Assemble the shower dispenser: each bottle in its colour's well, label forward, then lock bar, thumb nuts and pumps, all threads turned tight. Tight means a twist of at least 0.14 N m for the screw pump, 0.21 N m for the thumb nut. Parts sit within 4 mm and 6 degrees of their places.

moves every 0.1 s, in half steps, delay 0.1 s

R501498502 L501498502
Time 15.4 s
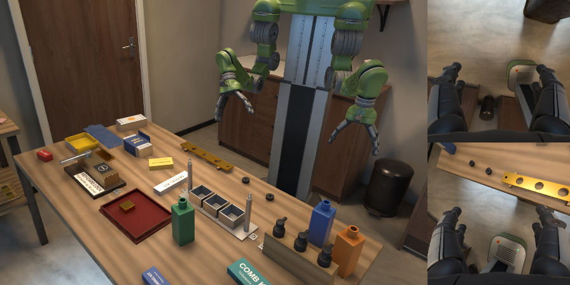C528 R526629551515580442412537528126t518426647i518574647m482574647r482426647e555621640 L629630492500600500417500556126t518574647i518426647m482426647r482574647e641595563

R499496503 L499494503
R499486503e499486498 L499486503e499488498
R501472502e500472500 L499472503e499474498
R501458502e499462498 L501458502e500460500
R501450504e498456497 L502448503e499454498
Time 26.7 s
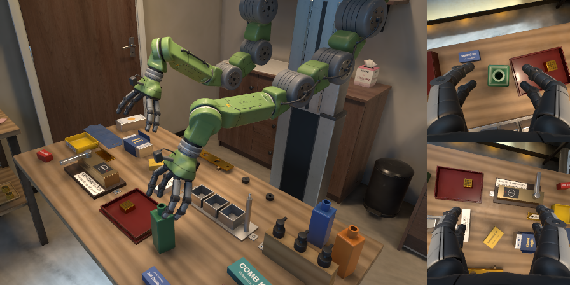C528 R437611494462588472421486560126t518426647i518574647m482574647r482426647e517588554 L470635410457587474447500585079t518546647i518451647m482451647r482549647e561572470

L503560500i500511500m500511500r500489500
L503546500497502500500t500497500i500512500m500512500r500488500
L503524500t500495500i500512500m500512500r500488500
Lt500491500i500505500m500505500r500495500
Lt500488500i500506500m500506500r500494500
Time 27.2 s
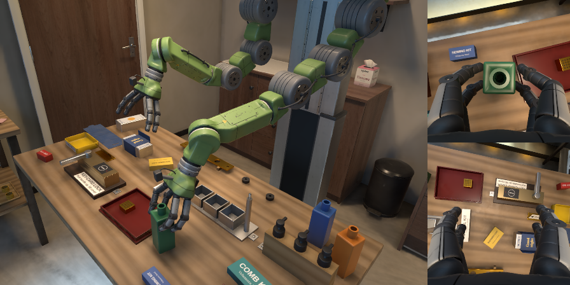C528 R437611494462588472421486560126t518426647i518574647m482574647r482426647e517588554 L470647410457586473448501585055t518538647i518468647m482468647r482533647e559572468

L503498503t500498500i500506499m500506499r500494499
Lt500496498i500515496m500515496r500485496
Lt500490496i500524492m500524492r500476492
R501498501 Lt500486496i500523492m500524492r500474491
Li500521494m500522493
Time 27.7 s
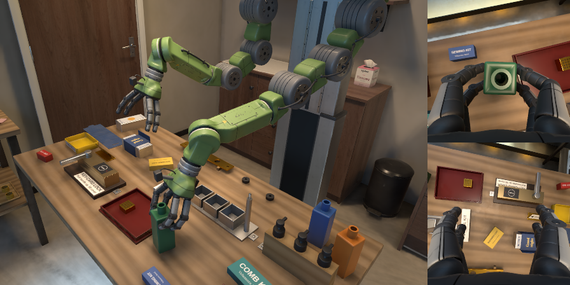C528 R437611494462588472421486560126t518426647i518574647m482574647r482426647e517588554 L470647410457586473448501585045t518532646i518472646m482471646r482531646e559572468

Li500521494r500474492
hold
L504496501
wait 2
L503476503
L506454503
L519436510501508499500
L537426516503520494500
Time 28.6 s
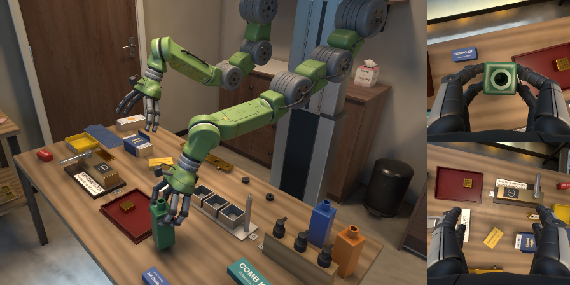C528 R437611494462588472421486560126t518426647i518574647m482574647r482426647e517588554 L470642410457586473448501585045t518532646i518472646m482471646r482531646e560573469

L555432523504540490500
L571448530504558487500
L577470533504568487500
L575486532504572490500
L573496532506572494500
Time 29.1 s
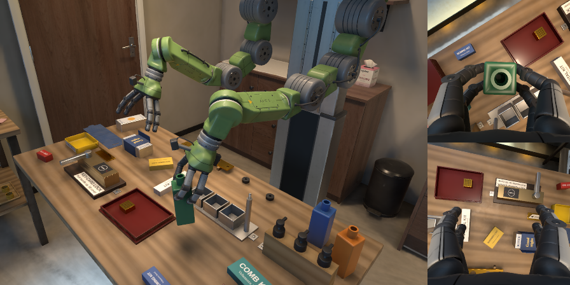C528 R437611494462588472421486560126t518426647i518574647m482574647r482426647e517588554 L485628417458590492486502599045t518532646i518472646m482471646r482531646e571575471

L574500533507572498500e531508485
L575502534507572504500e528510485
L577504533509572508500e528508485
L580508536509564511500
L580514536509552511500
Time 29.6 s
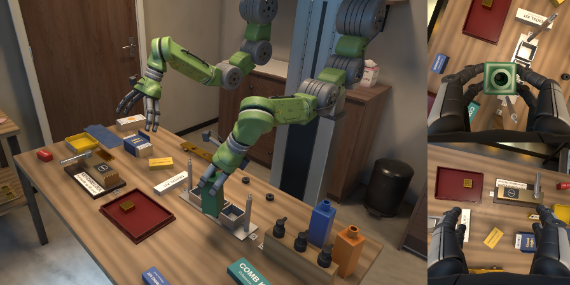C528 R437611494462588472421486560126t518426647i518574647m482574647r482426647e517588554 L504628427462590523550499587045t518532646i518472646m482471646r482531646e581578469

L565514530506532506500
L547512523
L524506515
L509502506
L501500501500502500500
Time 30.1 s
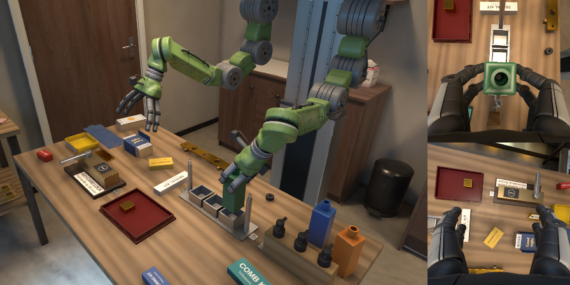C528 R437611494462588472421486560126t518426647i518574647m482574647r482426647e517588554 L519631434465587535570499572045t518532646i518472646m482471646r482531646e589582472

hold
hold
hold
hold
hold
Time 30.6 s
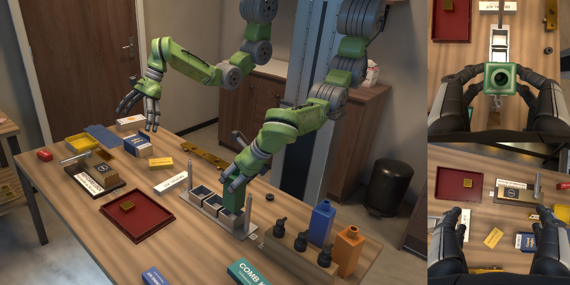C528 R437611494462588472421486560126t518426647i518574647m482574647r482426647e517588554 L519631434465587536570499571045t518532646i518472646m482471646r482531646e589582472

hold
L501500501
hold
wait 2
L501500501
L503504503
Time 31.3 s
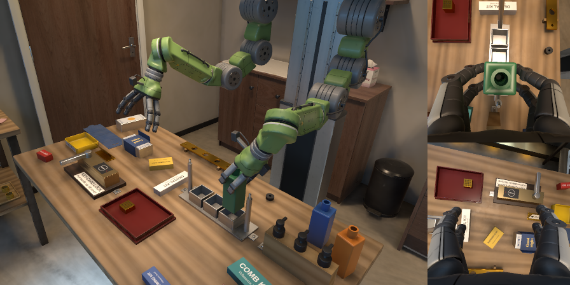C528 R437611494462588472421486560126t518426647i518574647m482574647r482426647e517588554 L519631434465587536570499571045t518532646i518472646m482471646r482531646e589582472

L501508504
L500510503
L501510501501500501500
L501510501
L501510501
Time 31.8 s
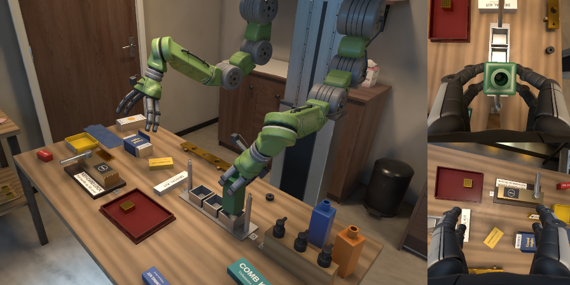C528 R437611494462588472421486560126t518426647i518574647m482574647r482426647e517588554 L519633434465586536570499571045t518532646i518472646m482471646r482531646e589583472

L501510501
L503510503
L503510503
L501510501
L501510501
